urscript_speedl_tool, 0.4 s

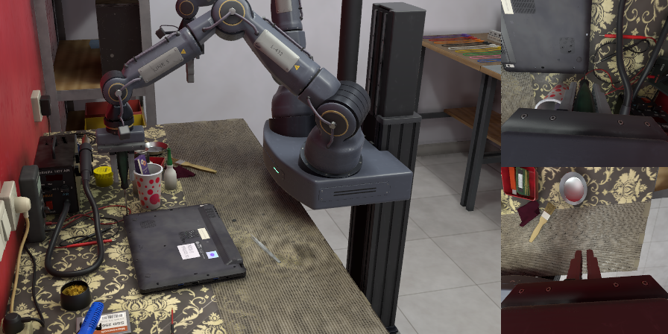R -186 514 1837, 0 100 0, -24 0 97, 8. L -306 619 1327, 0 100 0, -97 0 -24, 26. Base. Camera 747, 0 41 91, 100 -1 0

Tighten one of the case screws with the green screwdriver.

speedl(in_tool([0.000, 0.000, 0.000, 0.00, 0.00, 0.00]), a=5) # right
rq_move(235) # right
speedl(in_tool([-0.002, 0.000, 0.004, 0.00, 0.00, 0.00]), a=5) # left
rq_move(255) # left
set_base([0.000, 0.000, 0.000])
